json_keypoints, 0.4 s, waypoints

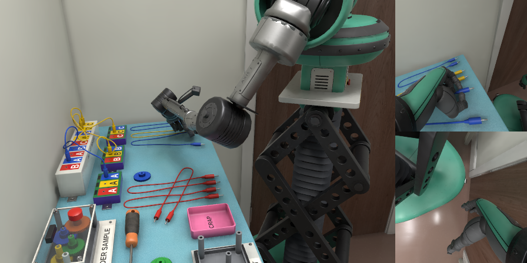R -21 -270 450, -68 -6 -73, 73 -6 -68, 96, tips 15 -12 123, 21 106 124, 4 106 125, -13 107 122, -28 104 102. L 388 6 814, -35 -24 -91, -56 83 0, 2, tips 18 -33 106, 19 -55 107, 7 -43 67, -10 -40 60, -21 -40 54. Base. Camera -103 953 1319, 40 -81 -42, -90 -43 -3
{"right": {"points": [60.4, -263.7, 537.3, -63.8, -267.1, 489.0, 21.2, -273.8, 410.3], "thumb": [15.0, -12.1, 123.0], "index": [21.1, 105.7, 124.2], "middle": [4.0, 106.4, 125.3], "ring": [-12.5, 106.7, 121.6], "little": [-28.2, 104.4, 102.2]}, "left": {"points": [430.1, 34.8, 923.1, 382.0, 15.3, 814.4, 394.2, -2.5, 814.4], "thumb": [17.7, -32.7, 105.8], "index": [18.7, -55.1, 107.3], "middle": [6.7, -43.4, 67.1], "ring": [-9.6, -40.2, 59.5], "little": [-20.9, -39.8, 53.6]}, "base": [0.0, 0.0, 0.000]}

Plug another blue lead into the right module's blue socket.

{"right": {"points": [60.2, -263.8, 537.7, -64.0, -267.2, 489.4, 21.0, -274.0, 410.7], "thumb": [14.9, -12.0, 123.1], "index": [21.1, 105.6, 124.3], "middle": [3.9, 106.3, 125.3], "ring": [-12.6, 106.7, 121.6]}, "left": {"points": [440.7, 23.3, 995.1, 420.2, 25.2, 876.5, 432.7, 9.6, 875.8], "thumb": [17.7, -35.7, 104.8], "index": [19.8, -51.1, 105.4], "middle": [6.7, -44.2, 64.1], "ring": [-10.6, -41.8, 57.0], "little": [-20.6, -40.7, 52.7]}}
